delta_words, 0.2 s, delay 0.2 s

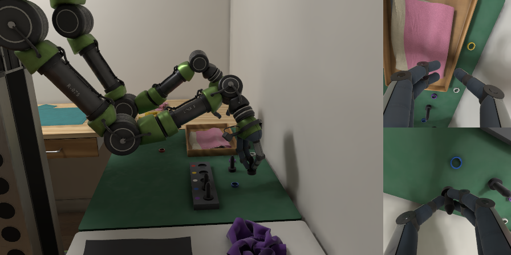R 174 436 900, 13 99 2, -50 4 87, 5, tips 0 -11 144, 12 9 146, -12 11 146. L 119 381 1263, 12 99 0, 97 -12 20, 23, tips 0 20 145, 12 -19 146, -12 -20 146. Base. Camera 509, -1 33 94, 100 2 0

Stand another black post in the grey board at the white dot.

R left 54 tipaway 1 ccw 15 tipleft 1 close 5t500503499i500498499m500495498 L right 0 open 1t500501500i500500500m500499500 B500500500
